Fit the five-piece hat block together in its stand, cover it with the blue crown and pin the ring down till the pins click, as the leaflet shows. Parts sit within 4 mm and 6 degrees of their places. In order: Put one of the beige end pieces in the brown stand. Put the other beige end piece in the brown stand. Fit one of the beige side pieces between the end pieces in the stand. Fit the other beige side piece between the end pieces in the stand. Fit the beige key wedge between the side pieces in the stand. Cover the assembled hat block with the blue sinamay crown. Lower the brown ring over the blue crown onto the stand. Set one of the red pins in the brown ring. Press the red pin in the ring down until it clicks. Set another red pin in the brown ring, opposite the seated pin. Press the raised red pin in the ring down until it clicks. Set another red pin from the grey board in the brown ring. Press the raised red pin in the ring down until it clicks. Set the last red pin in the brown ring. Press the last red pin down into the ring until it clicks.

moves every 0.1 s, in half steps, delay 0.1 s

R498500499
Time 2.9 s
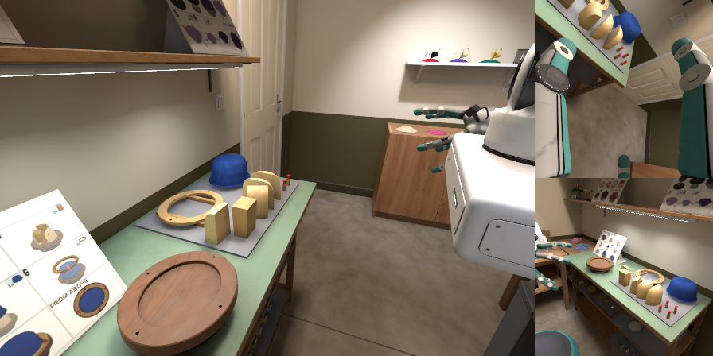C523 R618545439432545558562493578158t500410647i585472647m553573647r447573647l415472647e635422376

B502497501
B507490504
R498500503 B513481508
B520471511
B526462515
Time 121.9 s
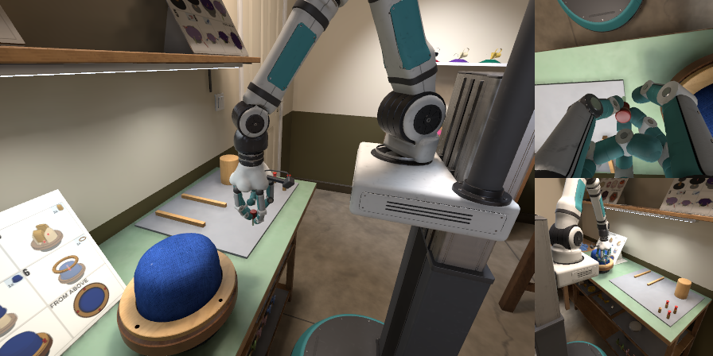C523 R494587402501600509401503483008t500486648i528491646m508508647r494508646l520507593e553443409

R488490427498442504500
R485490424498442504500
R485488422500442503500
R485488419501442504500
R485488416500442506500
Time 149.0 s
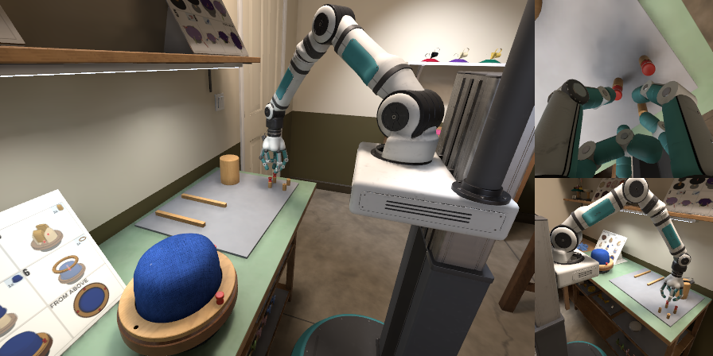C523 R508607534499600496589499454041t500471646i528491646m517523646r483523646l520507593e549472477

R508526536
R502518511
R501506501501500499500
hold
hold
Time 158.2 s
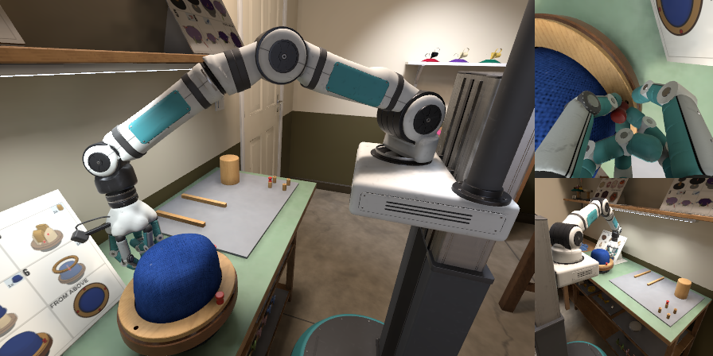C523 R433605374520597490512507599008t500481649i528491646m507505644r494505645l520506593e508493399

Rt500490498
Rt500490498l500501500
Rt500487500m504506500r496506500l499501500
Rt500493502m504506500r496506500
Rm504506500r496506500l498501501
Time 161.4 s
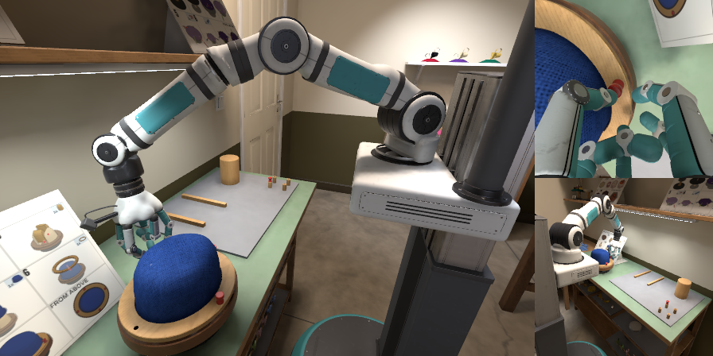C523 R434602380520597489512508599040t500474645i528491646m517523647r483523647l520507593e509489402

Rt500493504
Rt500491504
Rt500489504
R507500502t500489503
R507472502t500488503
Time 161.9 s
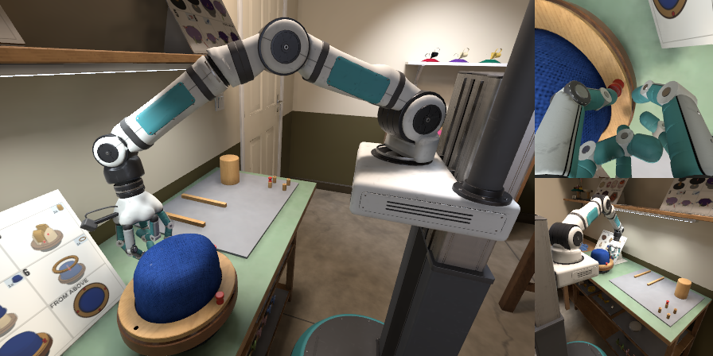C523 R434602380520597489512509599040t500473646i528491646m517523647r483523647l520507593e509490402

R515458522504502499500t500491501
R533460562503506497500t500503499
R550480598502508496500t500508498
R553498614503510494500t500508498
R555508616503512494500t500505499
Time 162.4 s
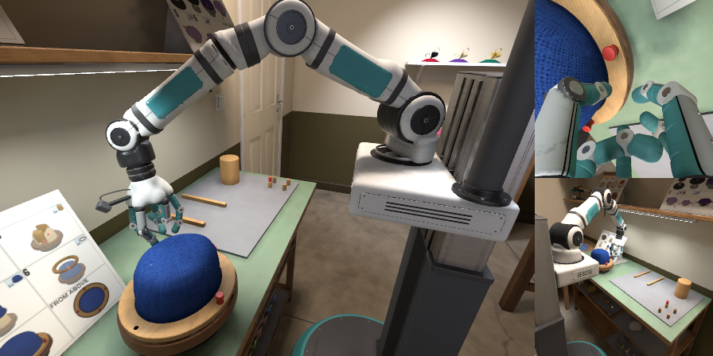C523 R439596388521597490515507599046t500464648i528491646m517523647r483523647l520507593e513479408

R556508617502512496500
R556508617502512496500
R556508617502514496500
R556508617501514499500
R557508619501514501500
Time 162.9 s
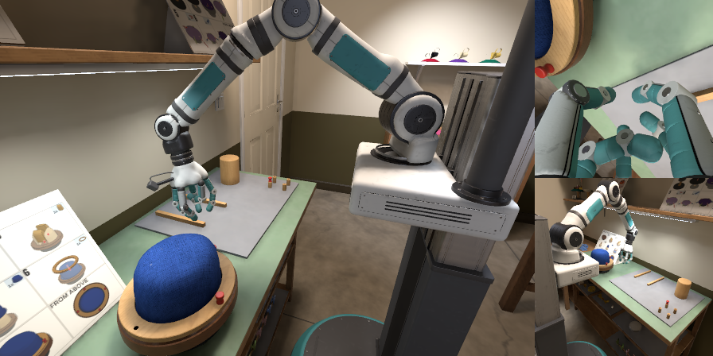C523 R454598420524596489526505596041t500471647i528491646m517523647r483523647l520507593e518472423

R557508619503514503500
R557510616503514503500
R557508616504514504500
R557508616504514504500
R556508617505516506500
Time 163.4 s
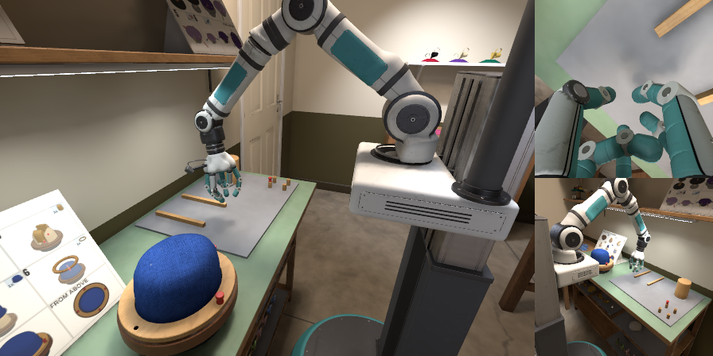C523 R470601454520597487540504591041t500471647i528491646m517523647r483523647l520507593e525467439

R556508617504516507500
R557508616505516509500
R557508616507516507500
R557510616508514506500
R557510616510514507500
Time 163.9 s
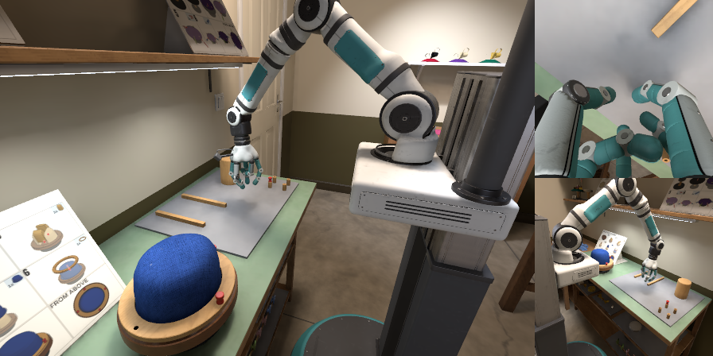C523 R485604486511599488553504584041t500471647i528491646m517523647r483523647l520507593e534466455

R556508614511516509500
R556508614511516509500
R555508613511514506500
R552508607511512506500
R540514585510510505500
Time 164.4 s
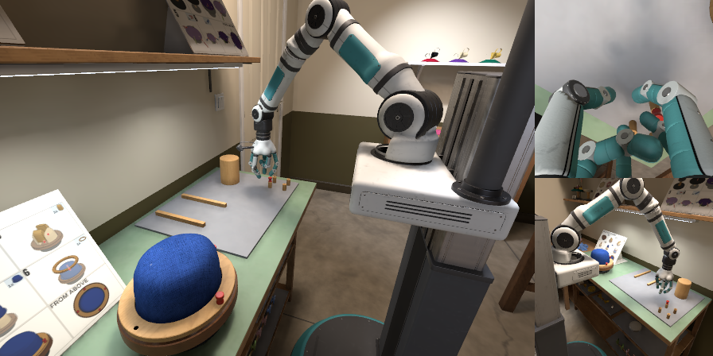C523 R499607517503600495565502576041t500471647i528491646m517523647r483523647l520507593e543469469

R527526554506506503500
R515524525504502502500
R505512506
hold
hold
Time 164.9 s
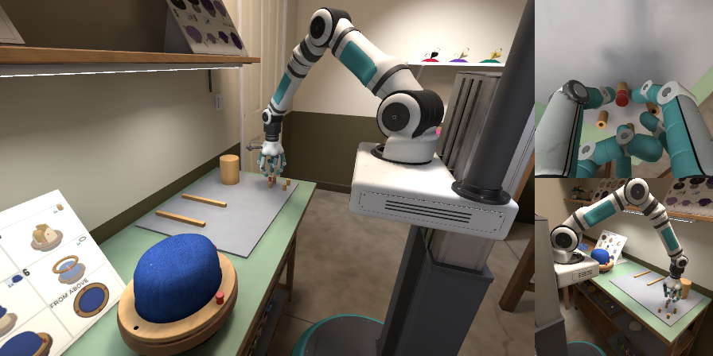C523 R506612531500600500568501573041t500471647i528491646m517523647r483523647l520507593e546473476

hold
hold
hold
R500498497
hold
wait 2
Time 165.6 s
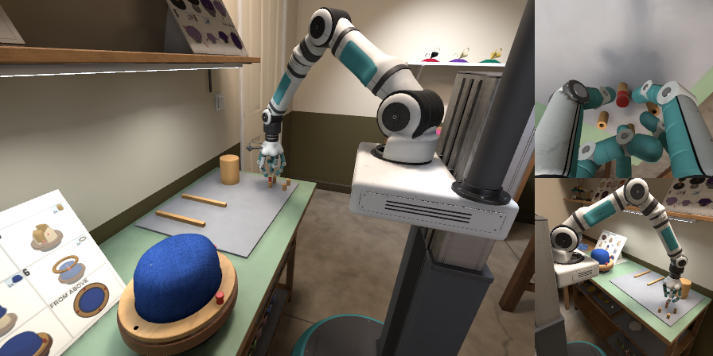C523 R506612531500600500568500573041t500471647i528491646m517523647r483523647l520507593e546473475

R500514497500502500500
R500528494
R500534494
R500528497
R500516497
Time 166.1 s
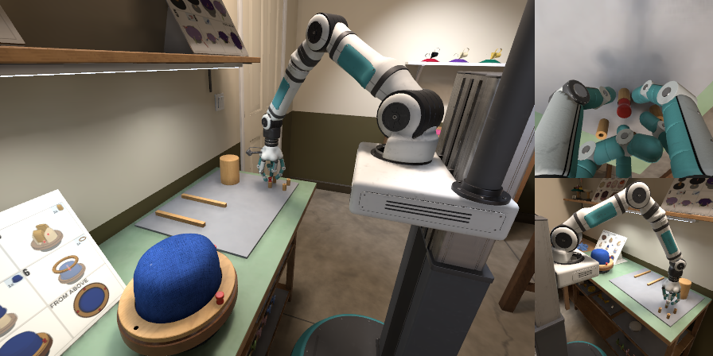C523 R505618530500600500569500572041t500471647i528491646m517523647r483523647l520507593e545476477

hold
R501498499
hold
Rt500511500m496495501r504495501
Rt500511501
Rt500512500m496495501r504495501
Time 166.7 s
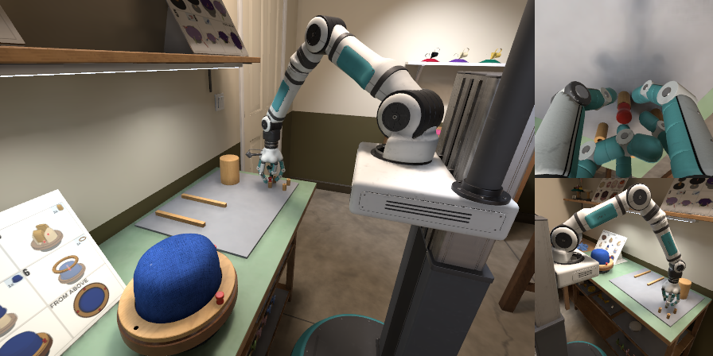C523 R505619530500600500569500572036t500476647i528491646m516521647r484522647l520507593e544478478

Rt500508499m496495500r504495500
Rm495494499r505494499
Rt500502499m495493498r505493498
Rm494492498r506492498
Rm494492497r506492497
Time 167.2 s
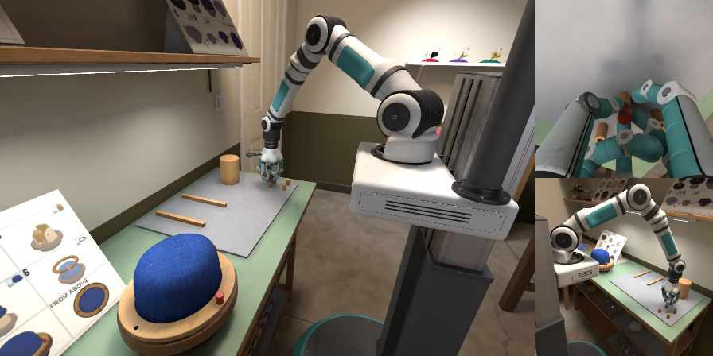C523 R505619530500600500569500572015t500486647i528491646m509513647r490513647l520507593e544478478

Rm494492496r506492496
Rt500502500m493491495r507491495
Rt500503499
Rt500506498
Rt500508496r507494495
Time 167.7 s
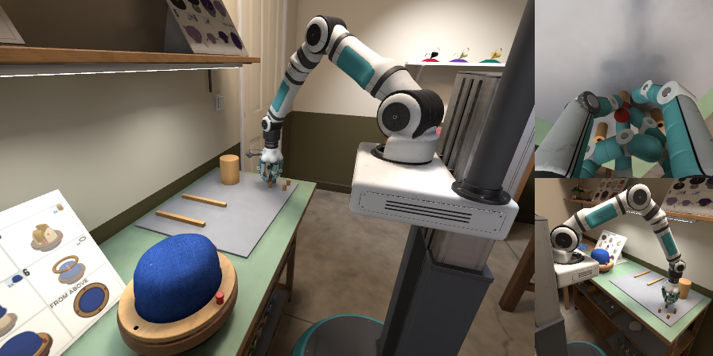C523 R505619530500600500569500572009t500484648i528491646m507508646r493508646l520507593e544478478

R500496497t500510495m493494495
R500484497t500512493
R500466497
R502448496
R503432497t500501500
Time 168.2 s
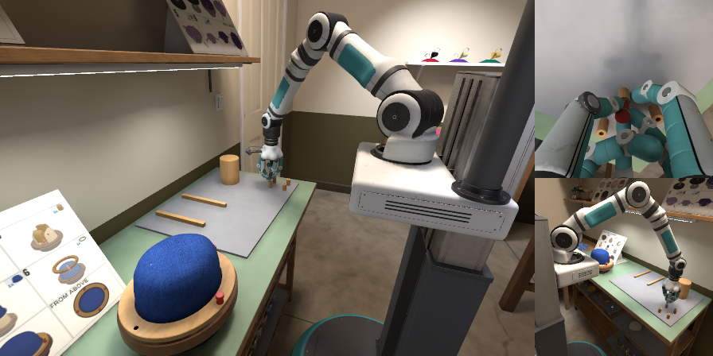C523 R505616530500600500569500572008t500485647i528491646m507508646r494508646l520507593e545476477

R502410496t500501499
R498396489500498500500t500502499
R486408453499488499500t500505497
R474434415497476497500t500509495
R465460391495470494500t500512494
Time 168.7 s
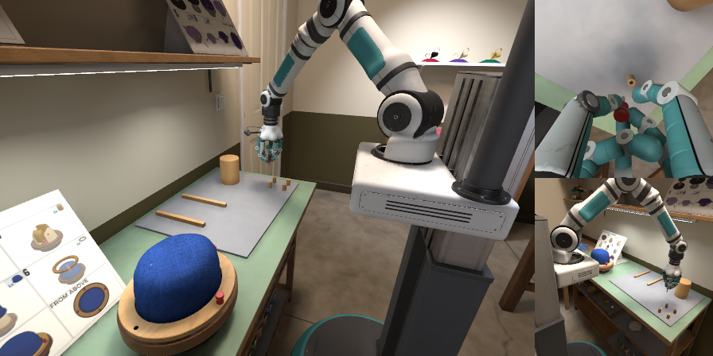C523 R503592523500600500564500577008t500483648i528491646m507507646r494507646l520507593e550461466

R463478382493466493500
R464484378492464491500
R464484378492462491500t500502499
R464484378493460493500t500503499
R463484380493458493500t500505498
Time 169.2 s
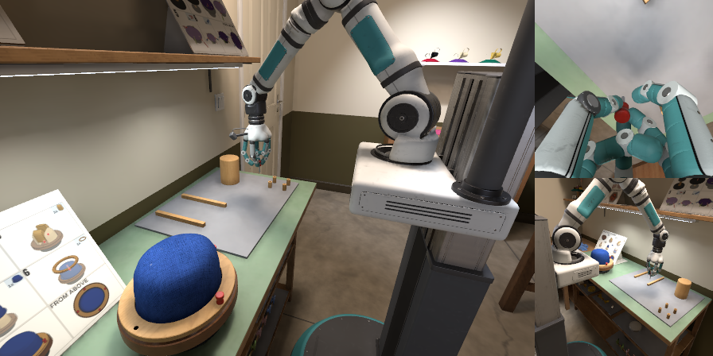C523 R493586491508600496536501593008t500484647i528491646m507508646r494508646l520507593e547453450

R464484381493456493500t500508496
R464486381495456494500t500511495
R463484380495456494500t500513493
R463484380495454494500
R463484380494454497500
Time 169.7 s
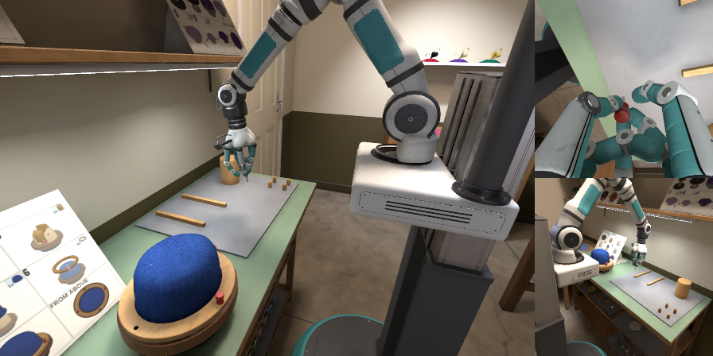C523 R483582459516599497495504600008t500485647i528491646m507508646r494508646l520507593e543451436

R464484381494454497500
R465484380497454497500
R464484381497456497500
R464482381496456498500
R464484381497456500500
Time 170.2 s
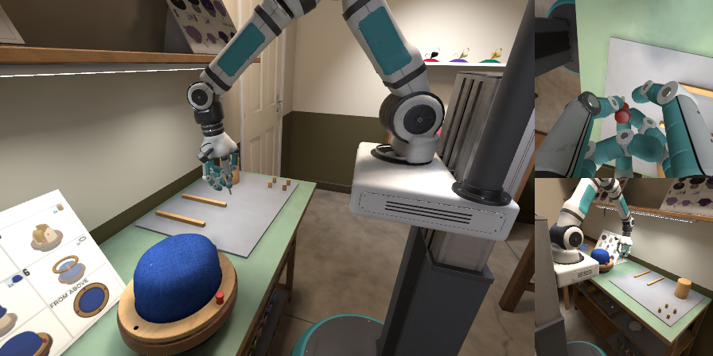C523 R473578429520598503458506590008t500485647i528491646m507508646r494508646l520507593e539451421

R464484381497458500500
R467484381497460500500
R467484381497460503500
R465482382496462504500
R465482382496464504500
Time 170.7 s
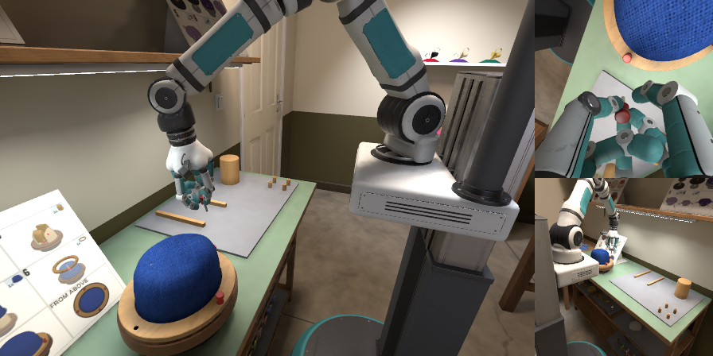C523 R462574393517598509423507564008t500485647i528491646m507508646r494508646l520507593e535455407

R465482382497464506500
R467484381497466506500
R467484381495468507500
R467484381495470510500
R467484384495472510500
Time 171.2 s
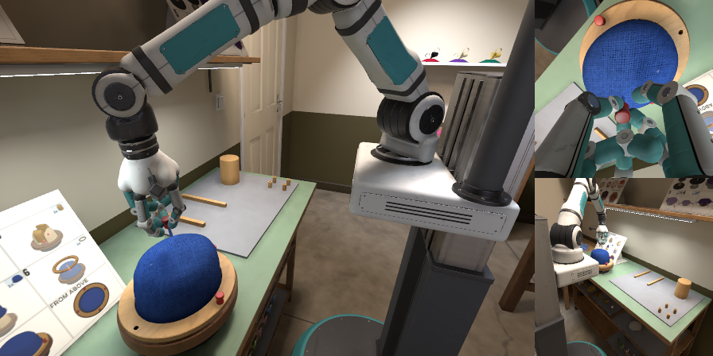C523 R452570361509599511407504536008t500485647i528491646m507508646r494508646l520507593e531462393

R471492394495476507500
R474504410497478506500
R480526431498484504500
R487548450500488500500
R493564471502490496500
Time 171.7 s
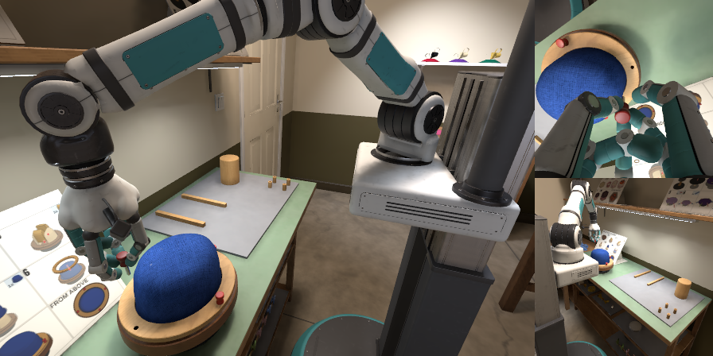C523 R444571337502599510402501518008t500485647i528491646m507508646r494508646l520507593e526474380

R496572487503492494500
R500576497502496496500
R504576502
R504566502500500500500
R504554502
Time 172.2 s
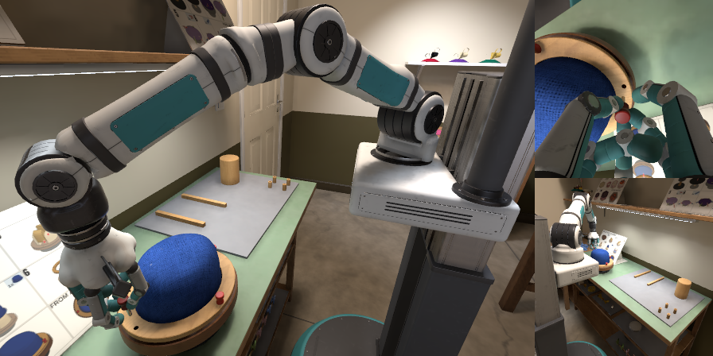C523 R443593333506599512401505513008t500485647i528491646m507508646r494508646l520507593e520488375

R501532501
hold
hold
hold
hold
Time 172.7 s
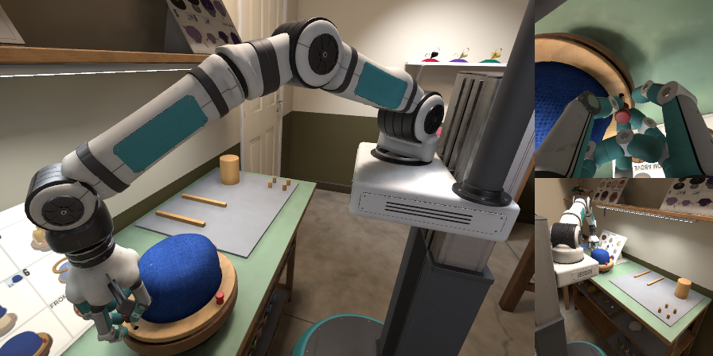C523 R443599333506599513401504513008t500485647i528491646m507508646r494508646l520507593e518493374

hold
R504496502
R506496503
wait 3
R501504504
R501508507
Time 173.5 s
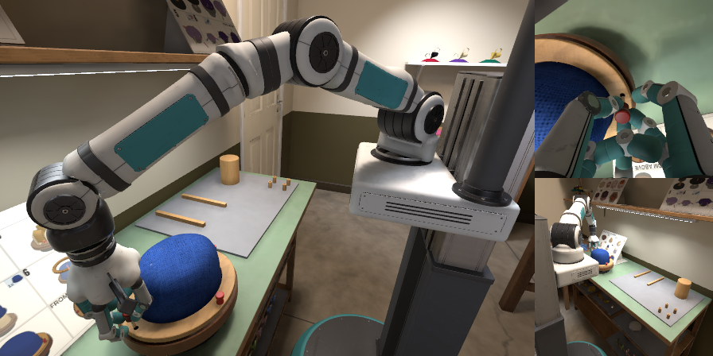C523 R443599333506599513401504513008t500485647i528491646m507508646r494508646l520507593e518492374

R501510504
R501510501
R504510499
R504508499
R506506500500498500500
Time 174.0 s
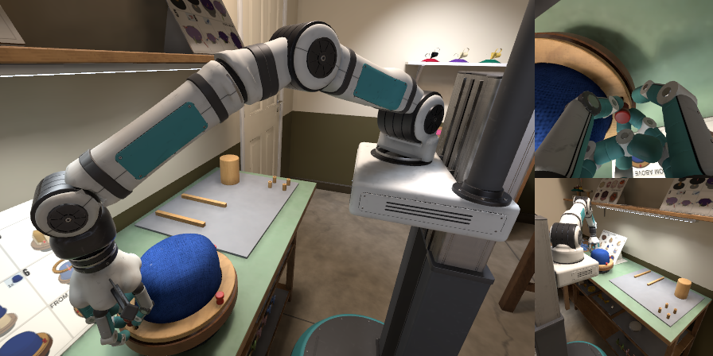C523 R443602334506599513401504513008t500485647i528491646m507508646r494508646l520507593e518494374

R504504502t500501500
R503506503
R498506504t500502499
R500504506t500506497
R505502506t500510495m493496496r507496496
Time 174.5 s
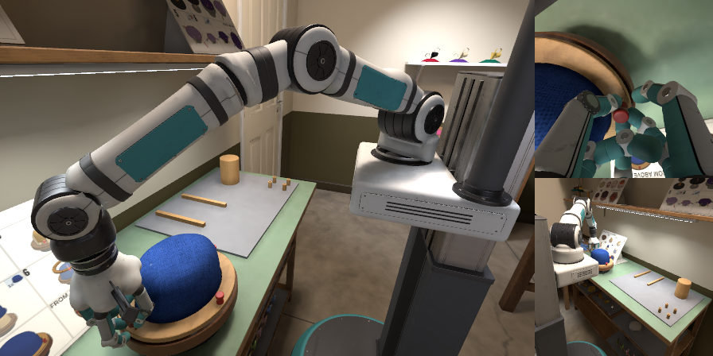C523 R443603334506599513401505512008t500482648i528491646m506506645r494507645l520507593e517495373

R508504506504500499500t500513493
R507508507510500496500
R505512506512500495500
R506512503510500496500
R506508503
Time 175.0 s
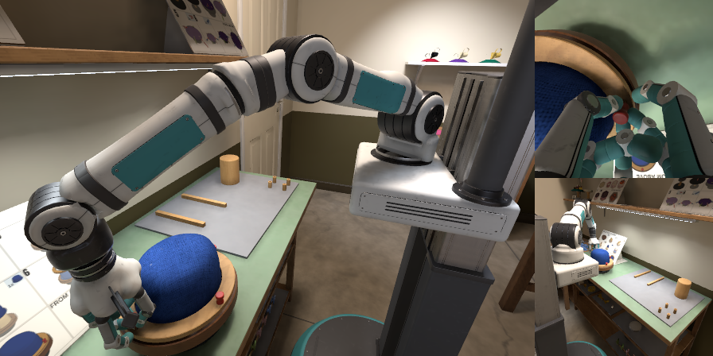C523 R443604335509598519401506512008t500484647i528491646m506507646r493508646l520507593e517498372

Rt500503499
Rt500504499
Rt500506498
Rt500496498m504506500r496506500
Rt500490498
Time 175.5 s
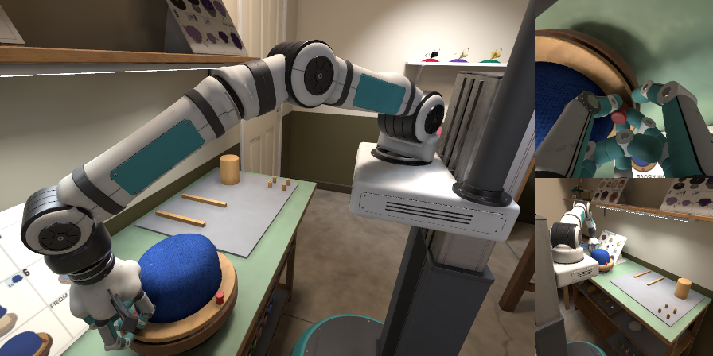C523 R443605335509598520401506512008t500483648i528491646m506507645r493507646l520507593e517500372

Rt500490499
Rt500489498m504506500r496506500
Rt500492501m504506500r496506500l499499501
Rt500495501m504505500r496506500
Rt500499502m504505499r496506500l498499501
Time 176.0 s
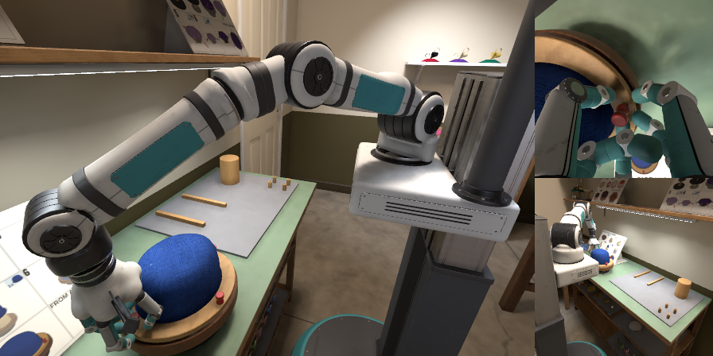C523 R444606335509598520401507512031t500469646i528491646m512515645r488516645l520507593e517501371

Rm504505499r495506500l498499501
Rt500501500m505506500l499499502
Rl499500503
Rl500500503
Rl501501502
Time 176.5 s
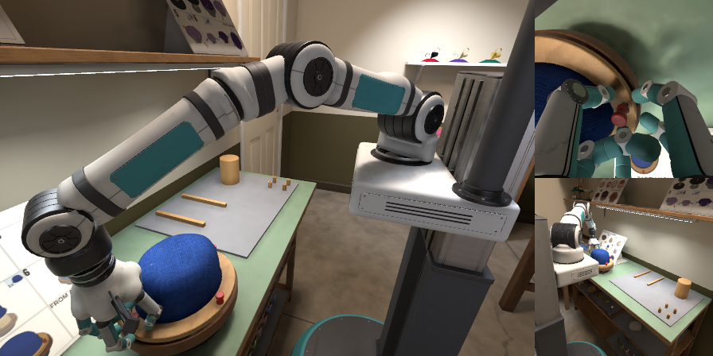C523 R444606335509597520401507512042t500469647i528491646m517522644r483522645l519506593e517501371

Rl501501501
R501494501l502502499
R497476503l501501497
R490460504r501500500
R479462503t500501500m499500501r501500501l499499499
R472478504t500502500
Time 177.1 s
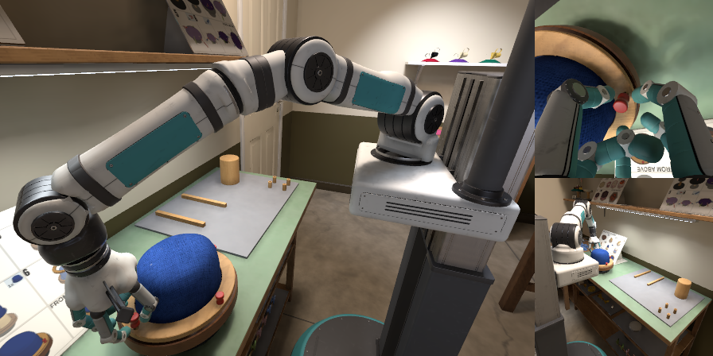C523 R442601335509598520401507512043t500469647i528491646m518523645r482523645l521508593e517499372

R480500505m499500501
R494512503m499500501
R506516503
R507522505t500500499
R504528504
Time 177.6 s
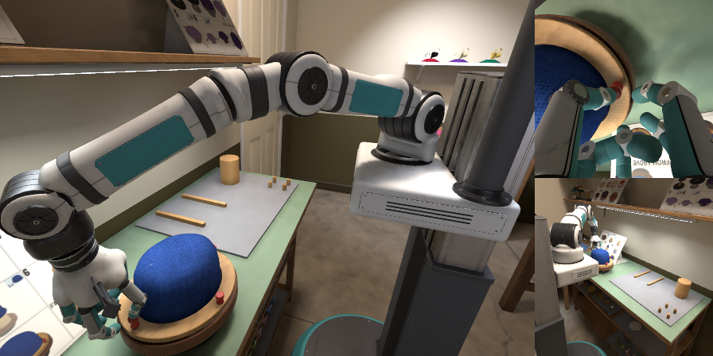C523 R438600335510598520401507512040t500473646i528491646m517523646r483523646l520507593e515504372

R503528503
R503518503t500497502
Rt500497503
Rt500497504
R504514504t500497505
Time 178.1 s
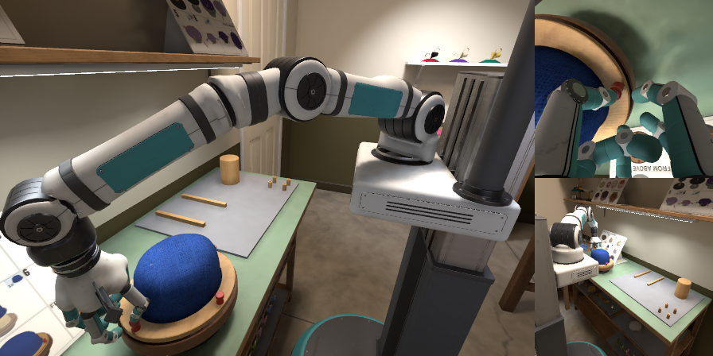C523 R438602336510598520401508512040t500473645i528491646m517523646r483523646l520507593e514506372

Rt500497505
Rt500496504
R503514506t500494503
R503492506t500492501
R503462500498500504500t500490500
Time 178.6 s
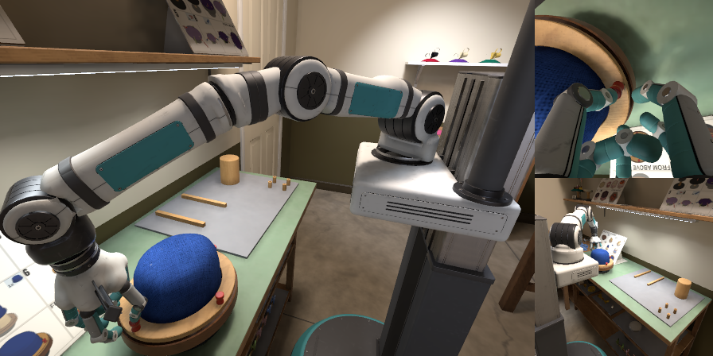C523 R438602335510598520401508512040t500473648i528491646m517523646r483523646l520507593e514506372

R504430478488500516500t500494497
R510412455476498527500t500502498
R514410438466498534500t500505499
R511416430462498538500t500505500
R509420427462498538500t500503500
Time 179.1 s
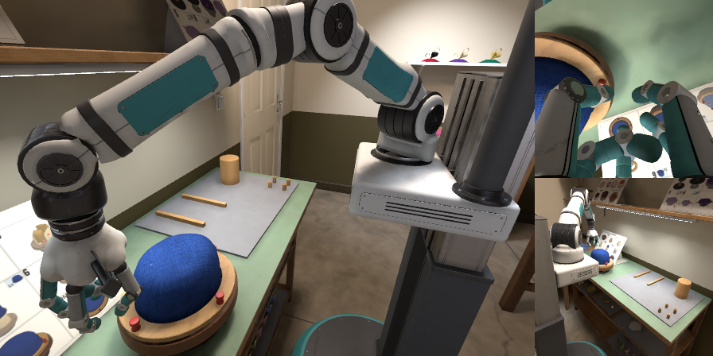C523 R439583324490599501401490512043t500469647i528491646m517523646r483523646l520507593e523483375

R509424430462498535500t500502500
R508444449471500527500
R505468471481500518500
R503486486491500508500
hold
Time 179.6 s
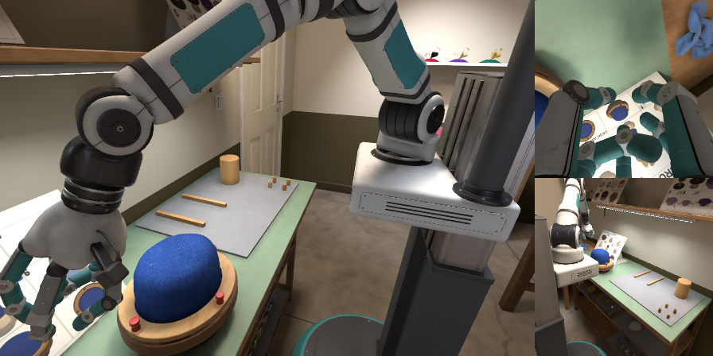C523 R439569310466591476406469516041t500472647i528491646m517523646r483523646l520507593e535466378

hold
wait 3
Rt500494502i505498502m504505502r497505502l496499512
Rt500476506i522493506m514519506r486520506l474491542
Rt500456504i543486504m527536504r474537504l438480557
Rt500448499i551484499m530541499r469543499l406469544
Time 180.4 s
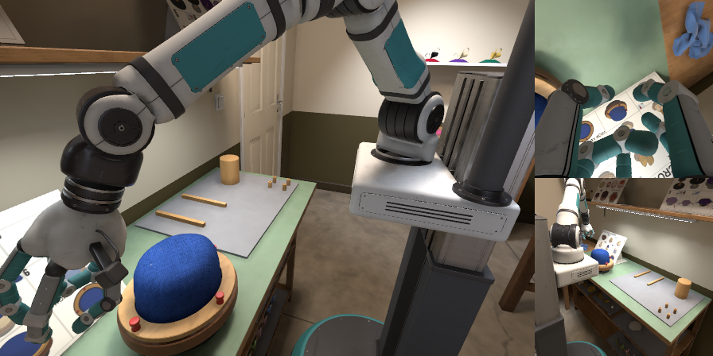C523 R439569310466591476406469516054t500465649i533489649m520528649r480528649l516506606e535465378

Rt500463495i540487495m525534495r475534495l414472518
Rt500477494l443481497
hold
hold
hold
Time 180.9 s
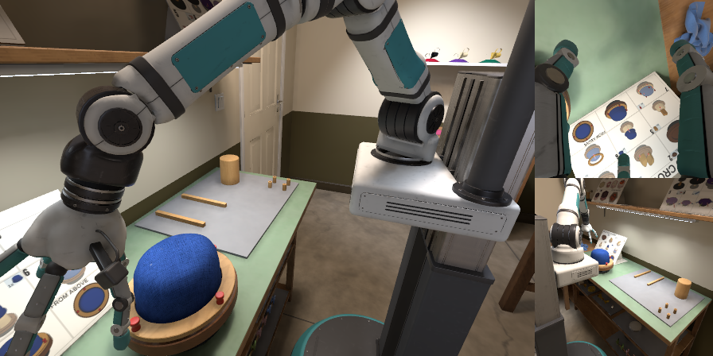C523 R439569310466591476406469516158t500412647i584473648m552571648r448571648l420474649e535465378

hold
Rt500501500l499500500
hold
hold
hold
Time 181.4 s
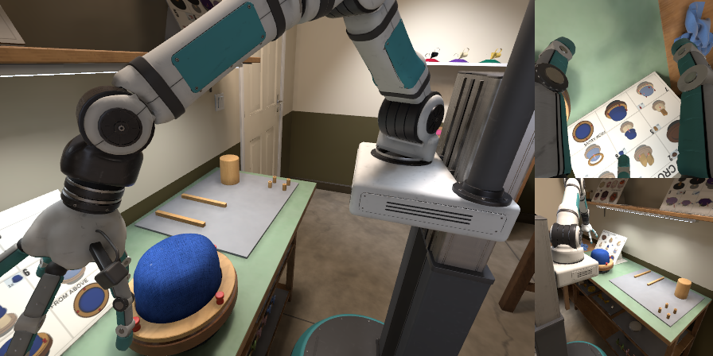C523 R439569310466591476406469516158t500410646i585472647m553573647r447573647l414472646e535465378

hold
hold
hold
hold
hold
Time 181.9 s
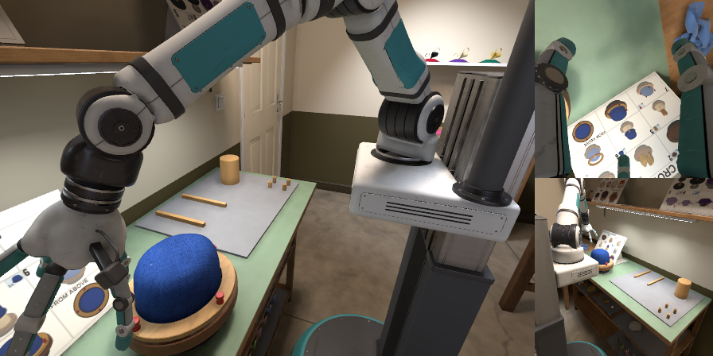C523 R439569310466591476406469516158t500410646i585472647m553573647r447573647l414472646e535465378

done
